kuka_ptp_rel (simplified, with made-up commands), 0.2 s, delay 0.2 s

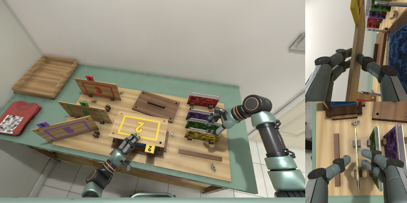R joints 3 28 99 56 -94 20, 444 -270 982, 5 47 -88, 98 -20 -4, 20, tips 0 -19 146, 12 18 147, -12 18 146. L joints -23 -1 79 126 -55 -136, 399 78 956, 75 -65 10, 5 -9 -99, 0, tips 0 7 144, 12 -9 146, -12 -9 146. Torso joints 890. Base. Head 0 54. Camera 125 -1 1641, 58 0 -81, 0 -100 0

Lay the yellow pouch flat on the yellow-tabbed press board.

L: PTP_REL {A1 0.58, A2 0.07, A3 -1.53, A4 0.21, A5 -0.18, A6 -0.34}
